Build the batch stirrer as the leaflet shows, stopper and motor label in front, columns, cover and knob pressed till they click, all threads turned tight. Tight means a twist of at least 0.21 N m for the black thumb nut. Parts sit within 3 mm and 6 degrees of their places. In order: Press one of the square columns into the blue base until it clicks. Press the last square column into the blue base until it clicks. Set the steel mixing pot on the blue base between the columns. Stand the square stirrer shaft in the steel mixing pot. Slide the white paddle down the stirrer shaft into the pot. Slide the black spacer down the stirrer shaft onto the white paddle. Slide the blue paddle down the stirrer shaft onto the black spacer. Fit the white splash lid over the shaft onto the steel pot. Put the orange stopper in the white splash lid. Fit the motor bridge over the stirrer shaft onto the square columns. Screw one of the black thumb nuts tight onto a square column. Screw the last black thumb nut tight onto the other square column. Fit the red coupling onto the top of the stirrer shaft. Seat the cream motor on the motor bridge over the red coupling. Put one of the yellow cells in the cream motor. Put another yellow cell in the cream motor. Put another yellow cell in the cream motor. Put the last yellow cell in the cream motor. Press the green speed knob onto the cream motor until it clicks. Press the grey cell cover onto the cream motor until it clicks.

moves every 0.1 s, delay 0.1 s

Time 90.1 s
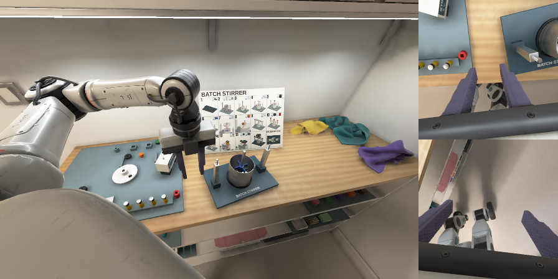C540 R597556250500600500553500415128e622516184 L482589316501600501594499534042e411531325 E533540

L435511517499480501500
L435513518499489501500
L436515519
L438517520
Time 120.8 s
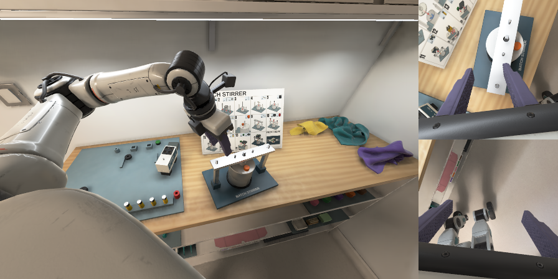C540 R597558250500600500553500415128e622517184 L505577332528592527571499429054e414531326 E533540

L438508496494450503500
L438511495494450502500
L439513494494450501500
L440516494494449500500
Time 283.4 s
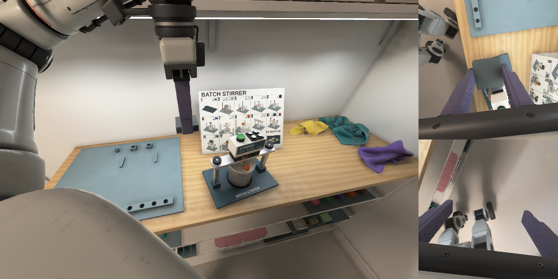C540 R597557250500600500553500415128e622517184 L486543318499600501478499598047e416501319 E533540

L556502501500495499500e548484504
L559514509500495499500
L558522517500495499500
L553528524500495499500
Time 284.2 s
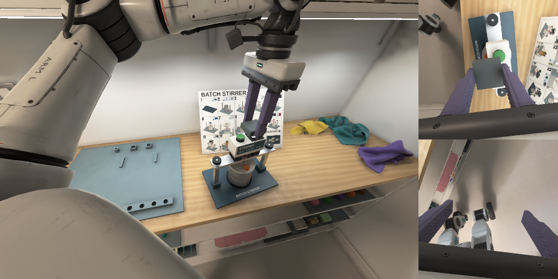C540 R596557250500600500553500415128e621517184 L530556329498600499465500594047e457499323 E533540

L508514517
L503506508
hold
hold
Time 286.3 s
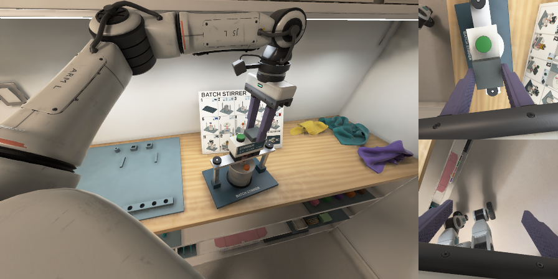C540 R597557250500600500553500415128e622517185 L534567337500600500465500594047e461504325 E533540

L500501501
hold
hold
hold
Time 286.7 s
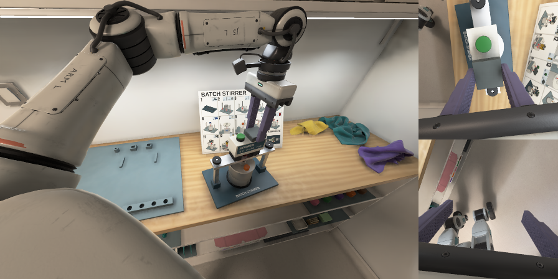C540 R596557250500600500553500415128e621517184 L534566336499600500465500594047e461504324 E533540

L500501500500500500500
hold
L500501500500500501514
hold
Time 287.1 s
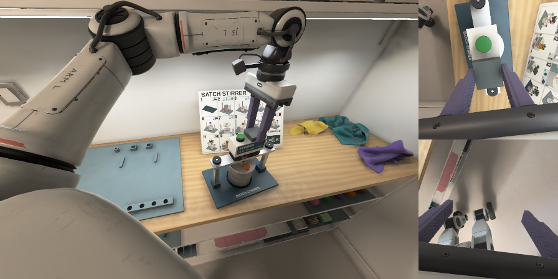C540 R597557250500600500553500415128e622517184 L534567336500600500465500594047e460504325 E533540

hold
hold
L500497499
L500488499
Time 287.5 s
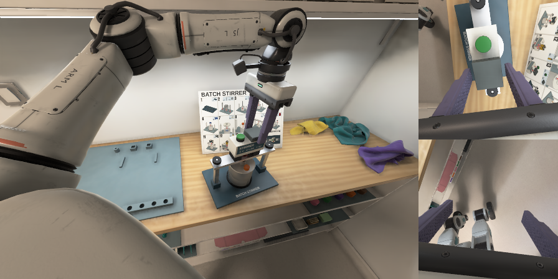C540 R597557250500600500553500415128e622517184 L534567336499600500465500594061e461504324 E533540

L501479499
L505478494
L511483486
L522491472
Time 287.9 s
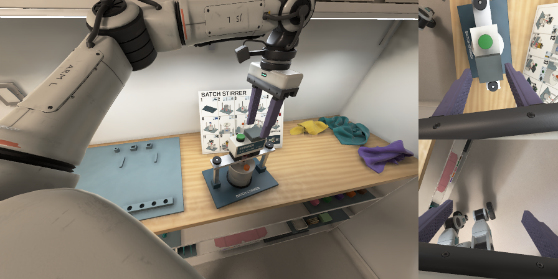C540 R597557250500600500553500415128e622517184 L535560335499600500465500594061e462501323 E533540

L532498459
L535506455
L532511459
L523511470499500499500
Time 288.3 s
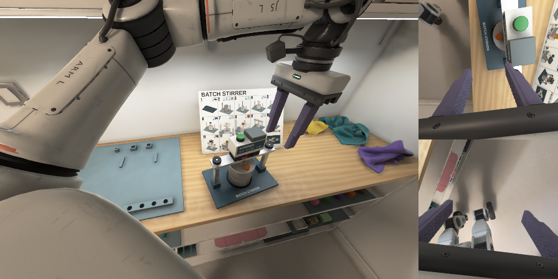C540 R596557250500600500553500415128e621517184 L548558319499600500465499594061e474499318 E533540

L515507481
L507504491
hold
hold
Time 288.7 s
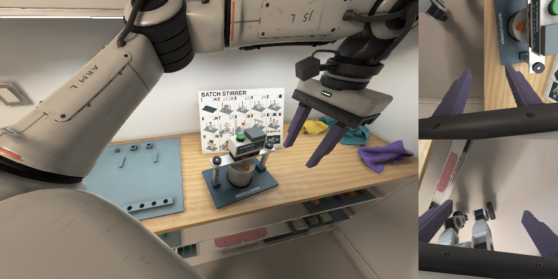C540 R596557250500600500553500415128e622517184 L555562310499600500464500593061e481500314 E533540

hold
hold
hold
hold
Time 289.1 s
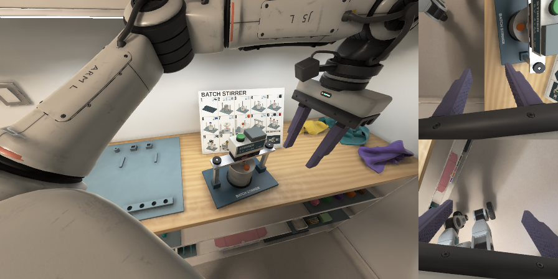C540 R597557250500600500553500415128e622517184 L555562310499600500465500594061e481500315 E533540

hold
hold
hold
hold
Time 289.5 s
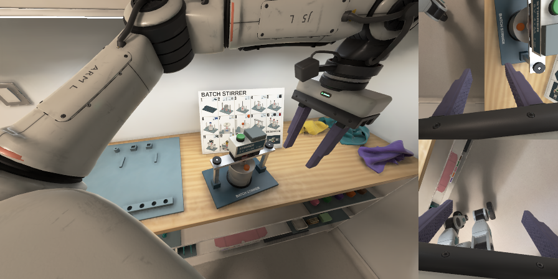C540 R597557250500600500553500415128e622517184 L555562310499600500465500594061e481501315 E533540

hold
hold
hold
hold
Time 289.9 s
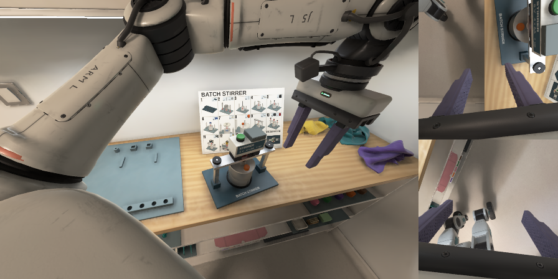C540 R597557250500600500553500415128e622517184 L555562310499600500465500594061e480501315 E533540

done
